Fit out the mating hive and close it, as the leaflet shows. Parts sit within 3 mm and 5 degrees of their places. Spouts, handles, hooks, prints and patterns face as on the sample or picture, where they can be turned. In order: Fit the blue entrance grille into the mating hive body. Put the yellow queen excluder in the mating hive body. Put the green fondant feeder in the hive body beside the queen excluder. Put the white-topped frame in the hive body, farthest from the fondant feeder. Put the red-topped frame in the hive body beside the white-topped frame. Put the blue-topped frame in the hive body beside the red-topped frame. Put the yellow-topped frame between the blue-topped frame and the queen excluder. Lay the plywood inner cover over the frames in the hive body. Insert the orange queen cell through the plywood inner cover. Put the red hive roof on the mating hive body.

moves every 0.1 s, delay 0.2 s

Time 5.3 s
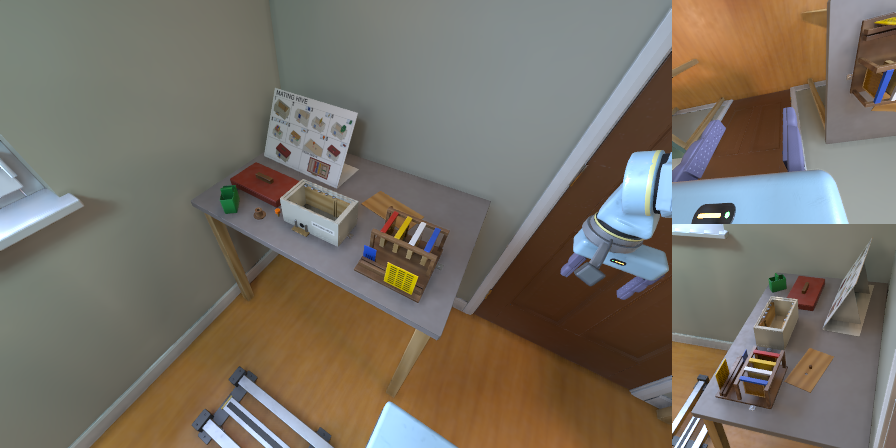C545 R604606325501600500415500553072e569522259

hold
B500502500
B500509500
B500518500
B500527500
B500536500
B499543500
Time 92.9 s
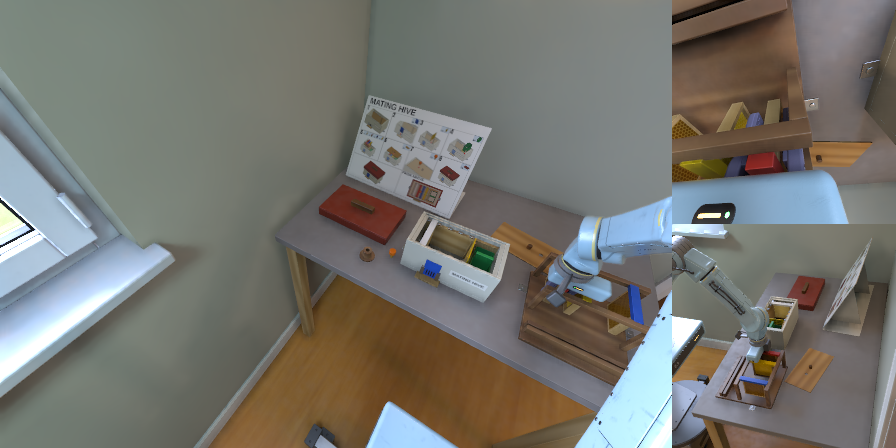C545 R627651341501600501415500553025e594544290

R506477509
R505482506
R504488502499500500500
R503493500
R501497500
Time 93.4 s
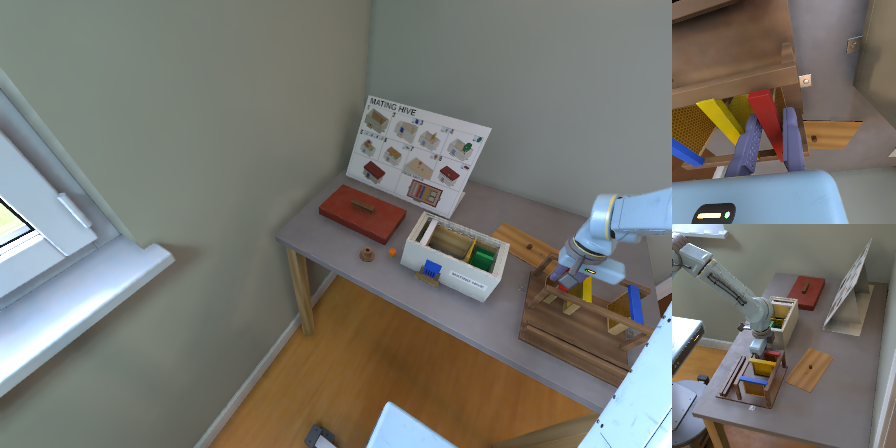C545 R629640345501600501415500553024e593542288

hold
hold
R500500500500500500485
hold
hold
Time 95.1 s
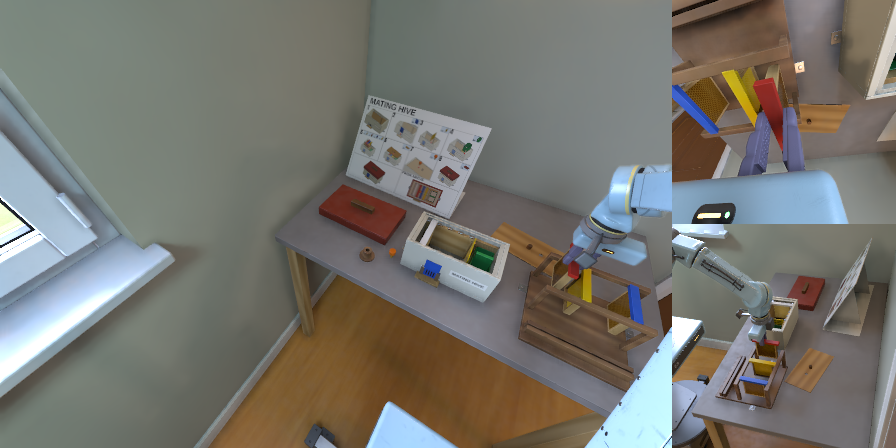C545 R627623347501600500415501553015e588537284

R453491522
R449496524
R450497523
R450497523
R449497523
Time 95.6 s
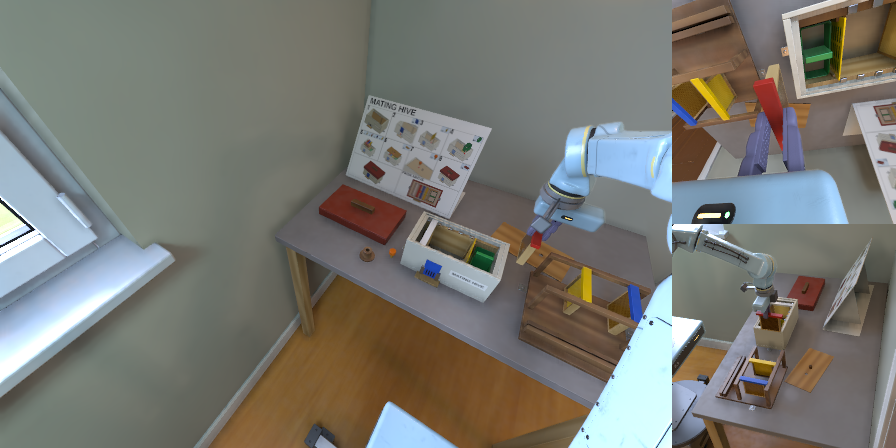C545 R604613357501600500415501553015e577534285

R451497523
R451498523
R455501521
R461505518
R475512512
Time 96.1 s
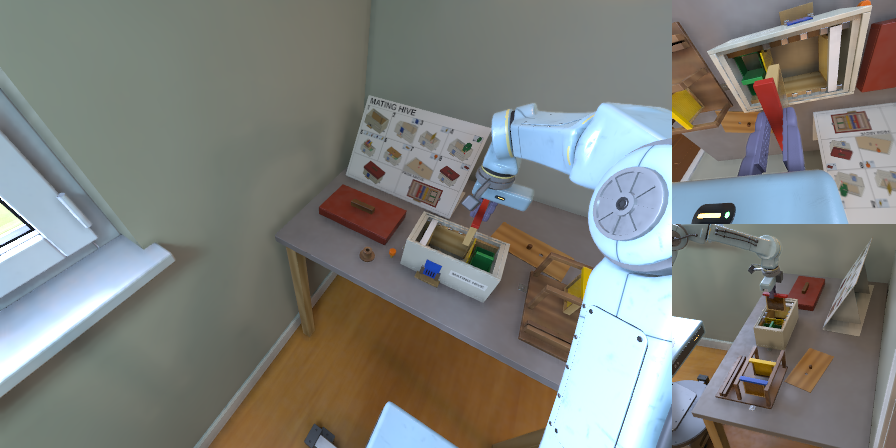C545 R576611369501600500415500553015e566537292

R489517505
R497515501
R499508500
R500503500
hold
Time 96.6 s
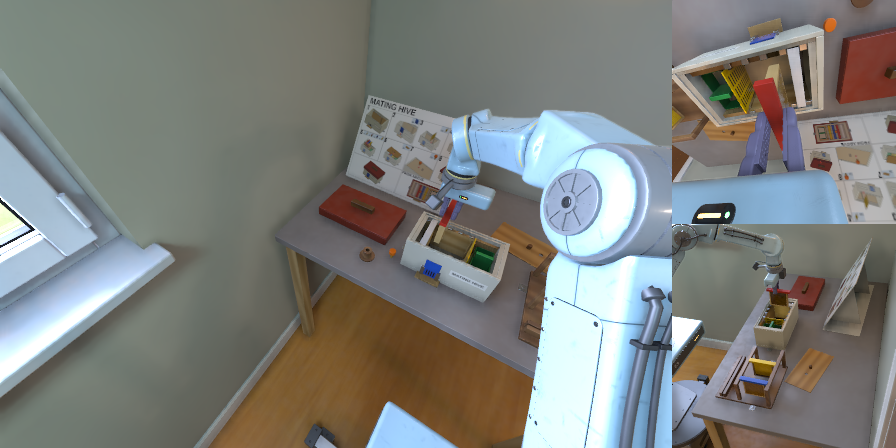C545 R565617375501600500415500553015e562540297

hold
hold
hold
R501509500
R501519500
R501527500
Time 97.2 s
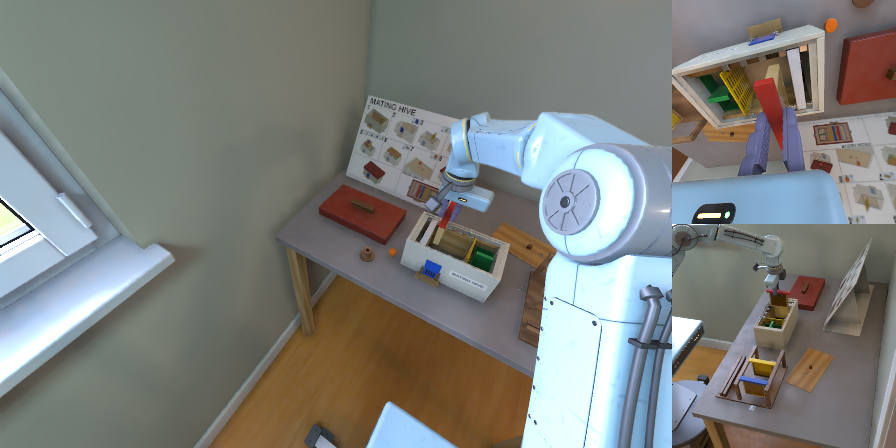C545 R565618375501600501415500553015e562540298

R500531500
R500531500
R499527500
R500521500
R500514500
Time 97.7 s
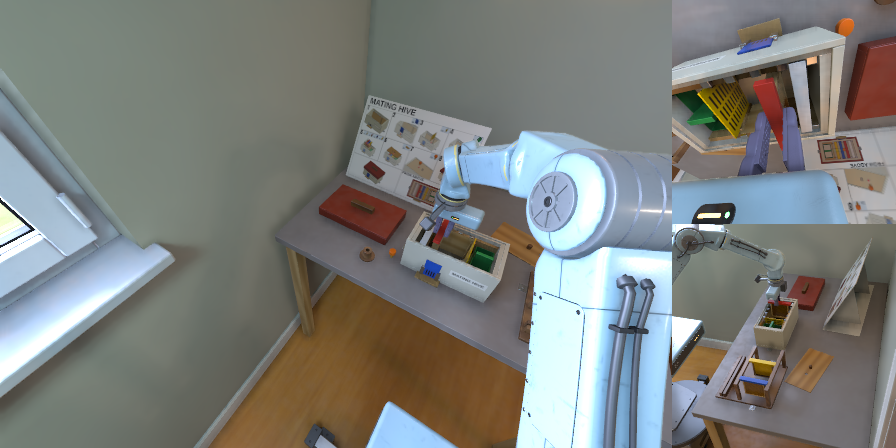C545 R565634375500600500415500553015e562544302

R500509500
R500506500500500500510
R500503500500500500506
hold
hold
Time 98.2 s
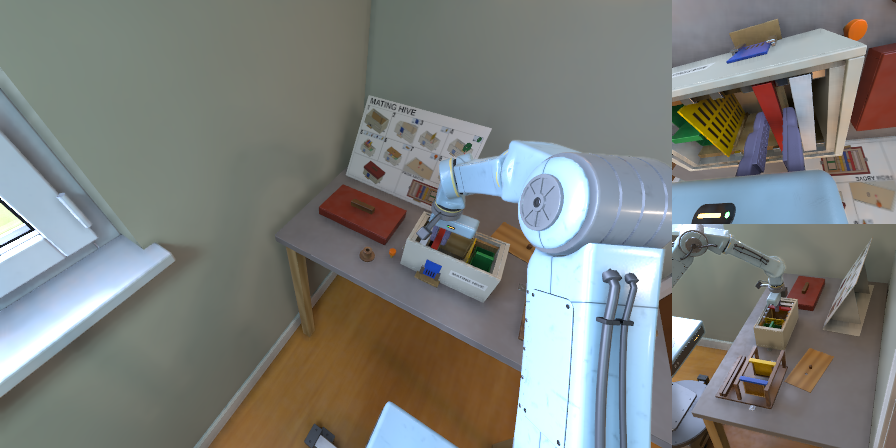C545 R565640375501600501415500553020e563547305

hold
hold
R499491501
R500482500500500500510
R509479495
R521483488
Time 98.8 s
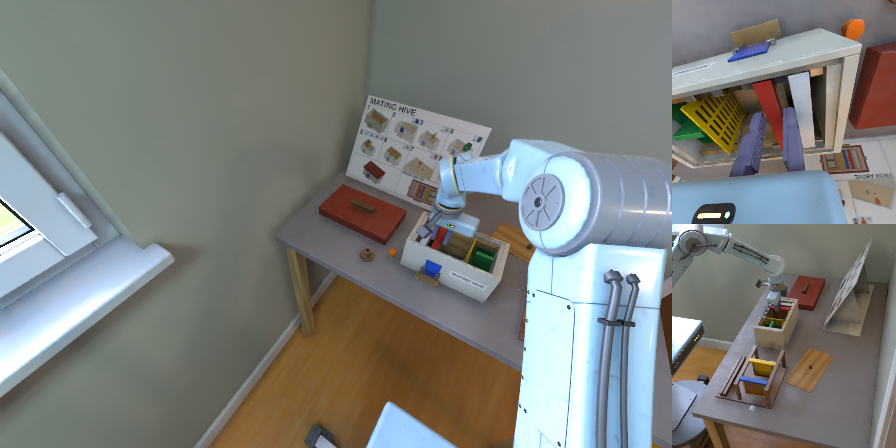C545 R565637375500600501415500553021e562547304

R534489481
R542496476
R545500475
R547500474
R546499474
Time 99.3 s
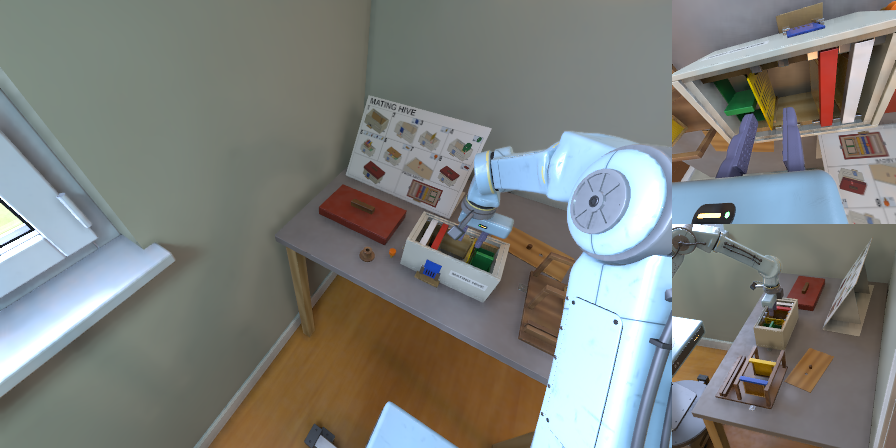C545 R581631366501600501415500553031e568541297

R546499474
R546500474
R546500475
R547500474
R547499474
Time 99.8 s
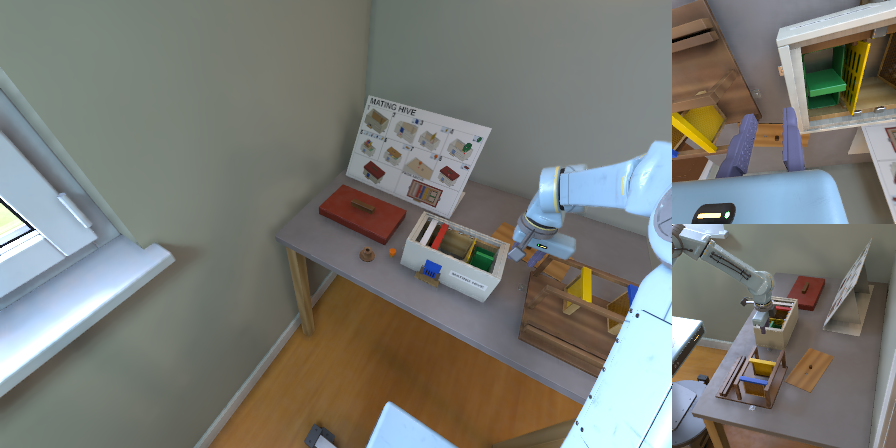C545 R606631352501600501415500553031e579537288

R546499474
R547500474
R547500474
R545500475
R543499476
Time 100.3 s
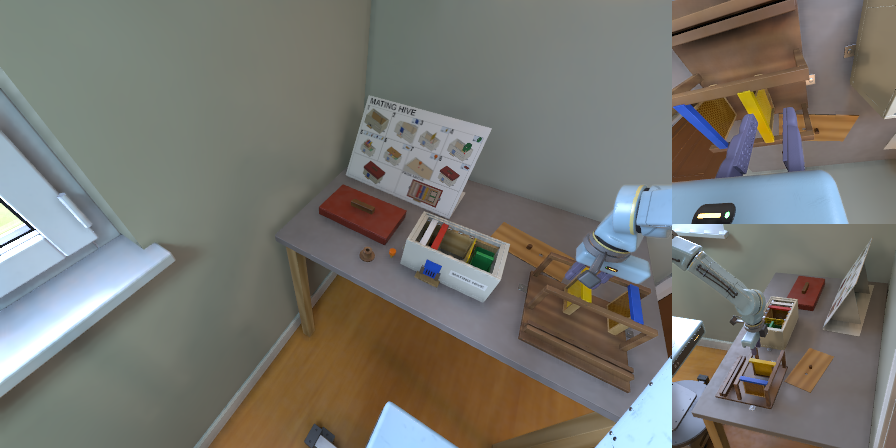C545 R632631338501600500415500553031e590537282

R538500479500501500500
R529500484
R520500489
R511500494
R506500497
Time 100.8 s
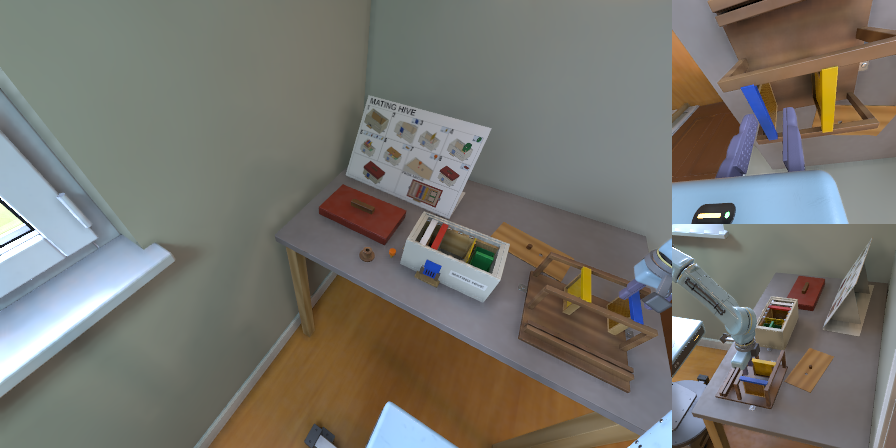C545 R652631327501600500415500553031e601539277

hold
R501500499
hold
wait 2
R500509495500500500494
R501519490
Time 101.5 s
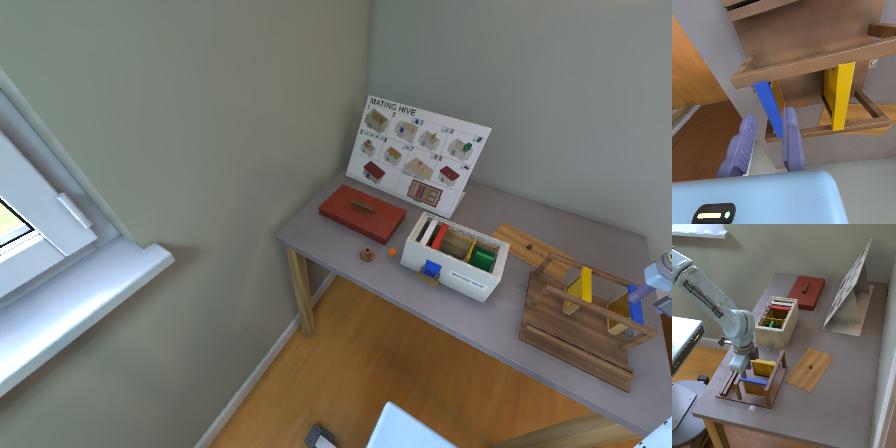C545 R654631326501600500415500553031e602540276

R501529492
R501535497
R500534499
R500527499
R500519499
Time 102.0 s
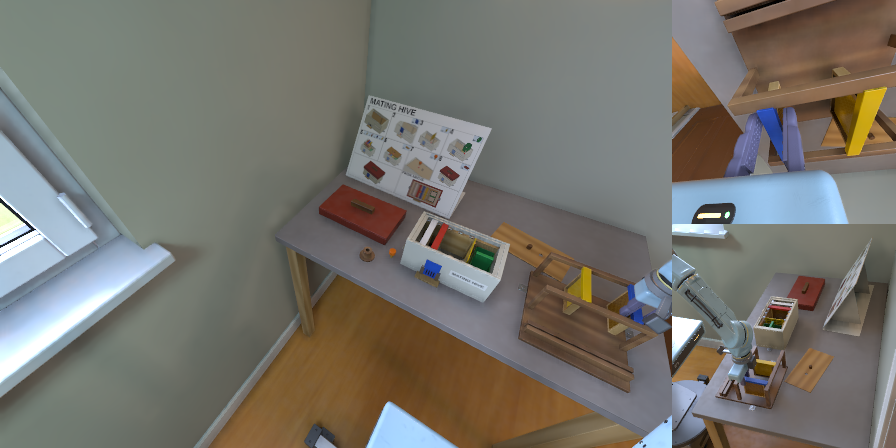C545 R655642323501600500415500553025e606543278

R501514500
R501509500
R502506499
R502503499
R502501498
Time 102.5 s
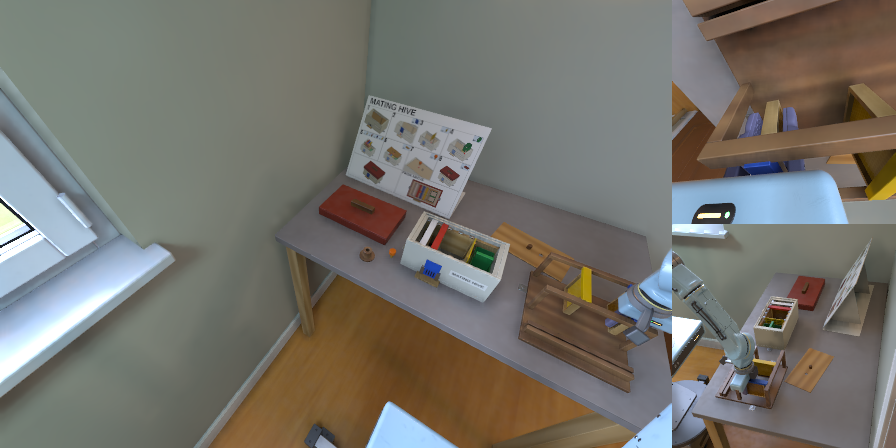C545 R655653323501600500415500553025e610547281

hold
R501501499500499500475
hold
R501501500
hold
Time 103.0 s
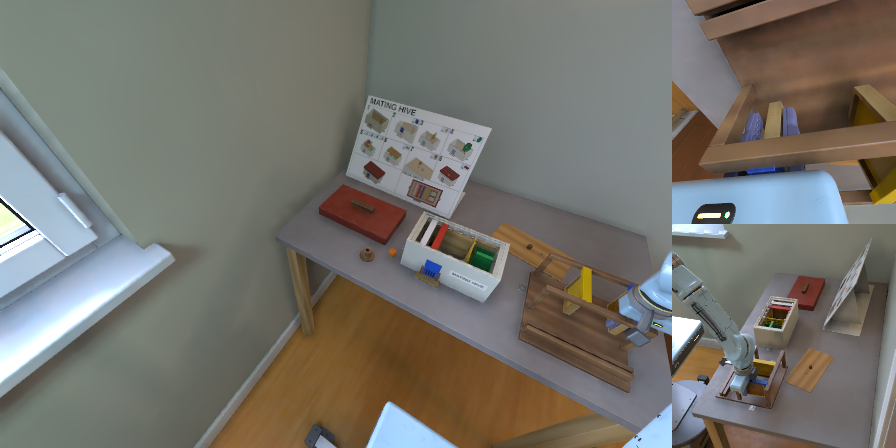C545 R655653322501600500415501553024e610548281

hold
hold
hold
hold
R500498500
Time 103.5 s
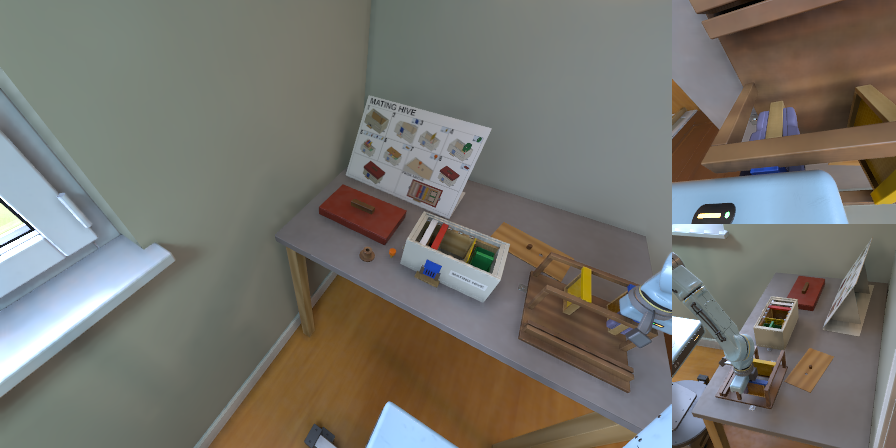C545 R656653322501600500415501553013e610548281

R500494500500500499500
R500491500
R500487500
R500484500
R500481500
R500479500
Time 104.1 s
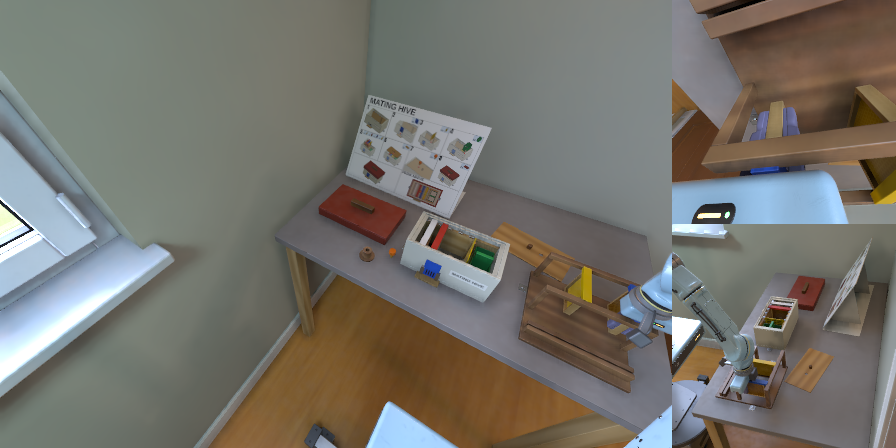C546 R655653322501600500415501553013e610547280

R500477500
hold
R500477500
hold
hold
R501477500
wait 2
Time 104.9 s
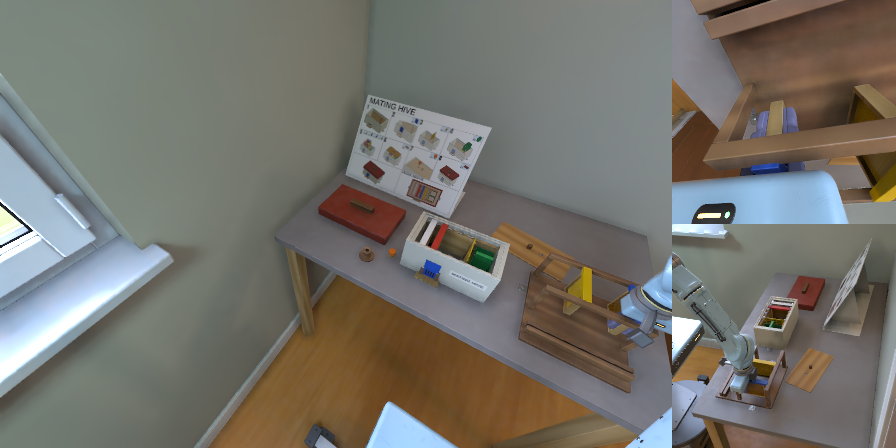C546 R655653321500600500415500553013e609547280

hold
hold
hold
R501477501
hold
hold
hold
hold
hold
hold
hold
R501477501
hold
hold
hold
hold
hold
hold
hold
hold
R501477501
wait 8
R501477501
hold
hold
hold
hold
hold
R501477501
hold
hold
hold
hold
R501477501
hold
hold
hold
hold
R501477501
hold
hold
hold
hold
R501477501
hold
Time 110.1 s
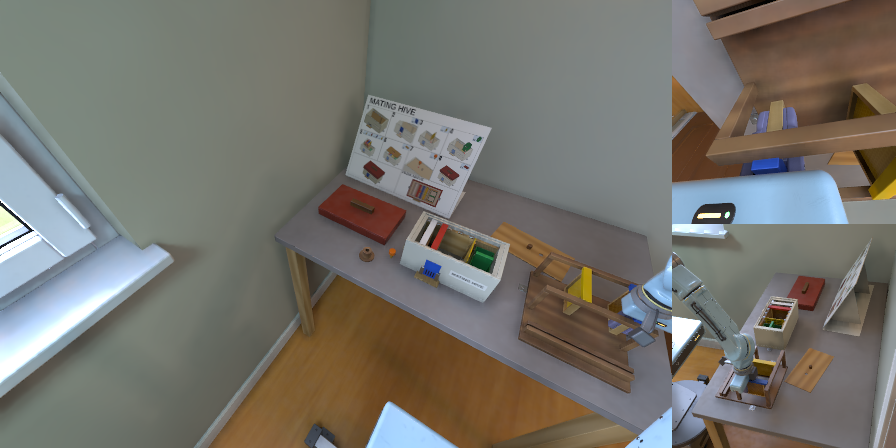C546 R655652321499600499415500553013e609547280

hold
hold
hold
R501477501
hold
hold
hold
hold
R501477501
hold
hold
hold
hold
R501477501
hold
hold
hold
hold
R501477501
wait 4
R499498499
hold
hold
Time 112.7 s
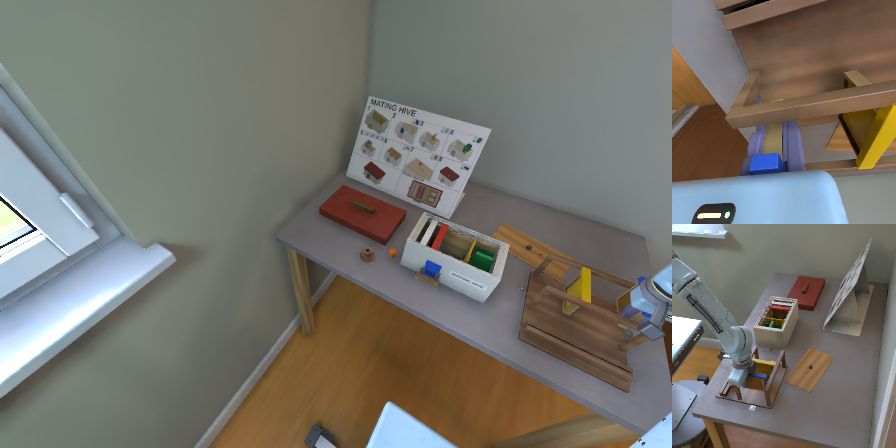C545 R656645323503600501415502553013e608544279

hold
hold
hold
R499499500
hold
hold
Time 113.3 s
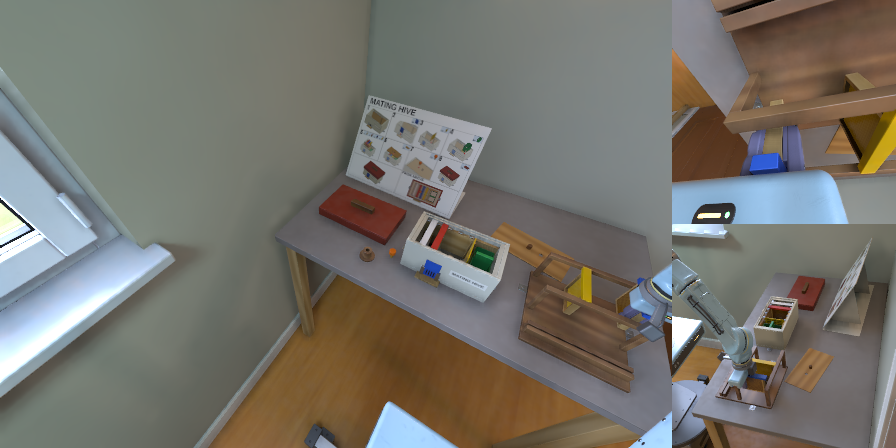C545 R656646322502600500415501553013e607544279

hold
R500505501
R500510501
R500511501501500501500
R500508501
R501506500
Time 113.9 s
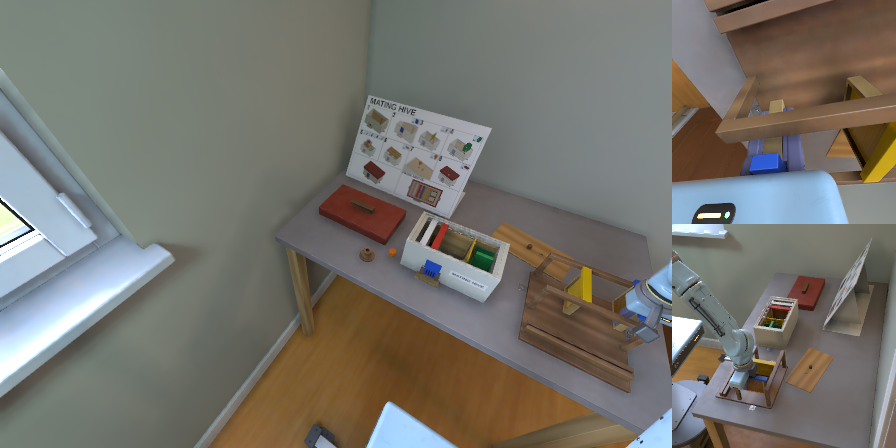C545 R656649322502600500415501553013e608545280

R500504500
hold
R500501500500500500511
hold
hold
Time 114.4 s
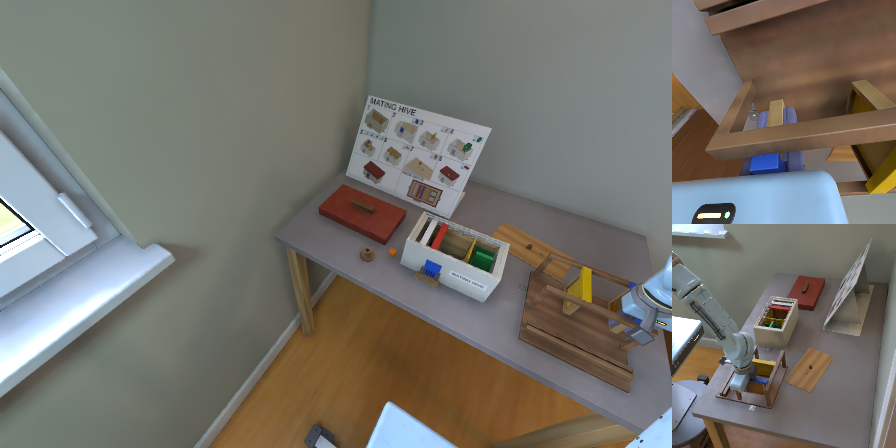C545 R656651323501600501415500553013e610547280

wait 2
R499500501
R498499502
R498494503
R500489504
R504481508
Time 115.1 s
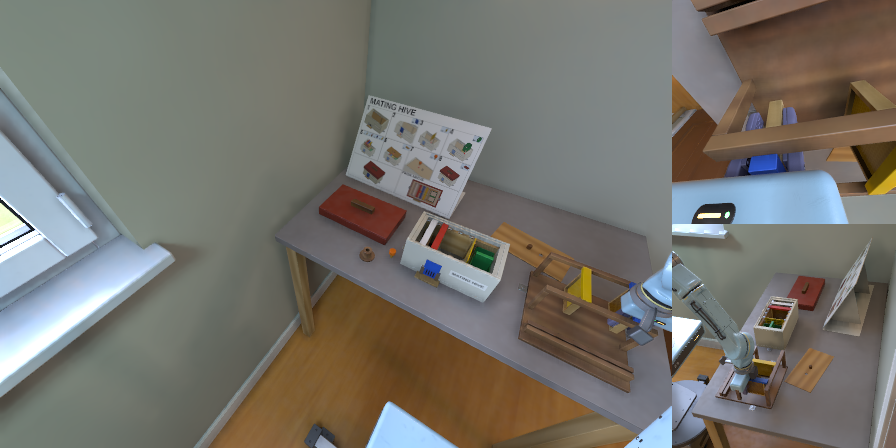C545 R655651323501600501415500553025e610547280

R506476511
R506477510499500500500
R505482506
R504488503
R503492500
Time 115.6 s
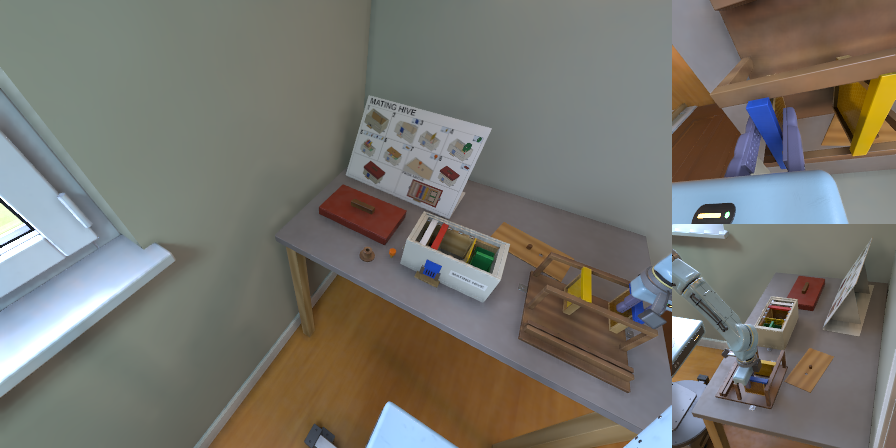C545 R657641327501600500415501553025e607545280

hold
hold
R500500499500500500485
hold
R500500500
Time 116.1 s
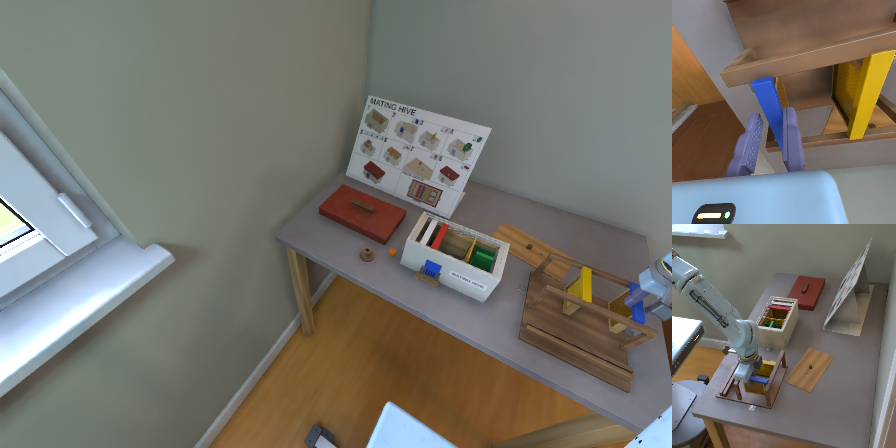C545 R658638328501600500415501553025e607545280

hold
hold
hold
hold
hold
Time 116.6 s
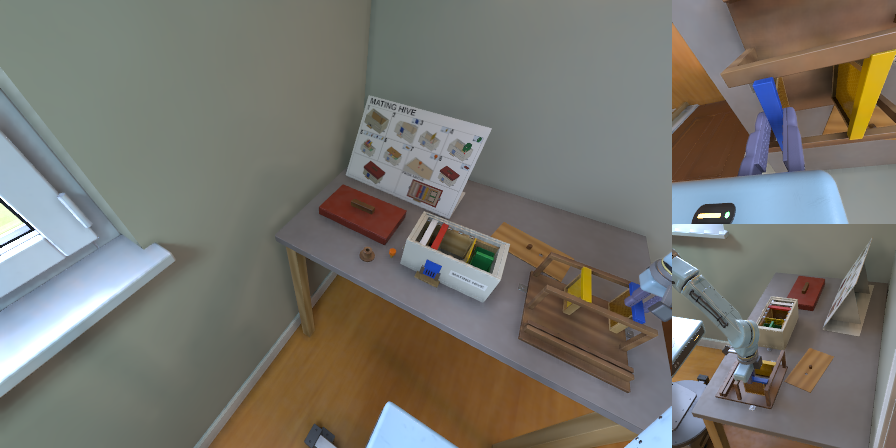C545 R658638327501600500415501553015e607545280

R500489500
R499477500
R498464501
R495456504
R485456508
R474462513
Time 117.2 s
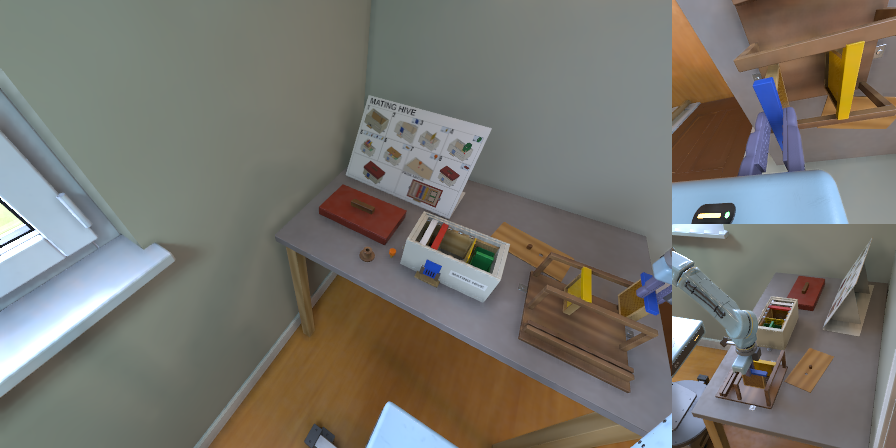C545 R658626328501600500415501553015e604541277

R463475519
R457487523
R453495524
R453498523
R453499523
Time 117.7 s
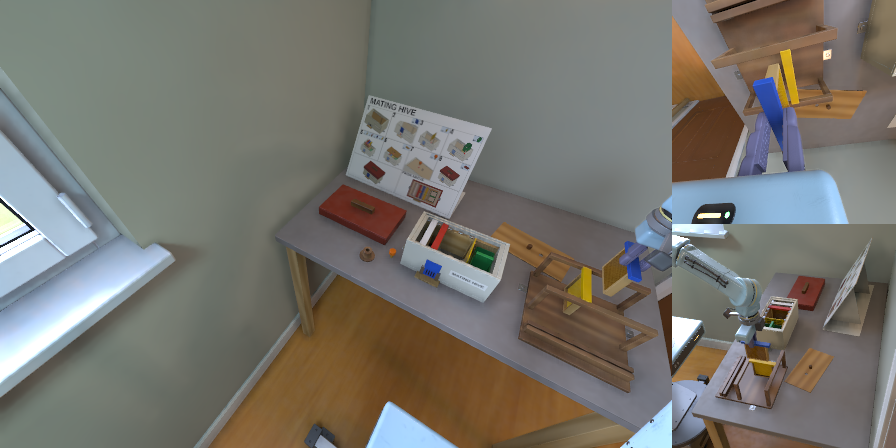C545 R640612337501600500415501553015e593535276

R454499524
R453499524
R453500524
R453500524
R454499524
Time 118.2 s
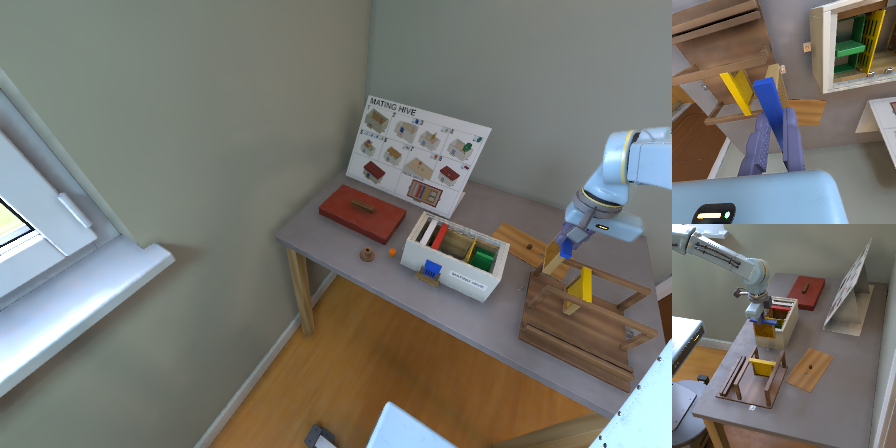C545 R614611350501600500415501553015e581532280

R454499524
R453499524
R453499524
R455500523
R460505520
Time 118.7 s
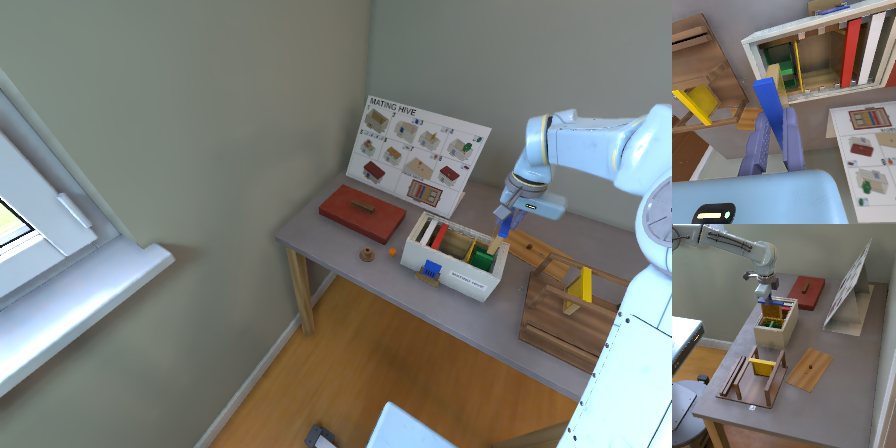C545 R588611362501600500415501553015e572534286

R466510517
R480514511
R491516505
R498513501
R500507500
